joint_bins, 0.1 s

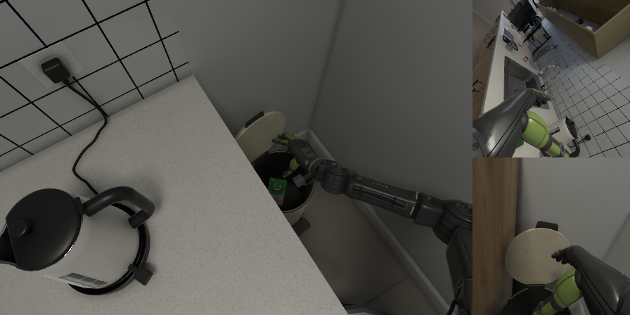R joints -20 49 15 90 4 -33 87, 431 -612 529, 54 -2 -84, 44 -84 31, 96, tips 15 -12 123, 21 106 124, 4 107 126, -13 107 122, -28 104 102. L joints 98 36 -37 124 51 -94 143, 433 81 1159, 56 -83 -5, -83 -56 8, 96, tips 15 12 123, 21 -106 124, 4 -106 125, -13 -107 122, -28 -104 102. Torso joints 154. Camera 387 -197 1480, 18 -37 -91, -96 -26 -8

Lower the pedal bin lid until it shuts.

122 136 130 131 130 133 123 255 128 128 128 128 128 128 128 128 128 128 128 128 128 128 128 128 128 128 128 128 128 128 255 128 128 128 128 128 128 128 128 128 128 128 128 128 128 128 129
